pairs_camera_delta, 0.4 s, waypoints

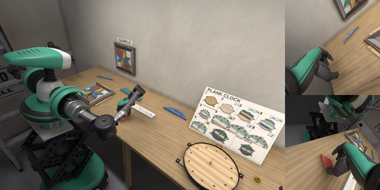R -129 130 1041, -2 83 56, -98 -12 14, 32, tips 15 15 125, 15 79 126, 6 43 74, -9 41 66, -21 39 60. L -684 -289 1412, -1 82 57, -64 43 -63, 28, tips 15 -17 124, 15 -77 126, 6 -43 74, -10 -40 66, -22 -39 59. Base. Camera 764, 2 -82 -57

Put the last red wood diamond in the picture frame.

R: position x=+2 y=+18 z=+14 rotation rx=-0.4 ry=+0.0 rz=-1.0 grip=-1 thumb thumb_x=+0 thumb_y=+0 thumb_z=+0 index index_x=+0 index_y=-1 index_z=+0 middle middle_x=+0 middle_y=+0 middle_z=+0 little little_x=+0 little_y=+0 little_z=+0 | L: position x=+0 y=+0 z=+0 rotation rx=+0.1 ry=+0.0 rz=+0.0 grip=+1 thumb thumb_x=+0 thumb_y=-1 thumb_z=+0 middle middle_x=+0 middle_y=+0 middle_z=+0 ring ring_x=+0 ring_y=+0 ring_z=+0 little little_x=+0 little_y=+0 little_z=+0
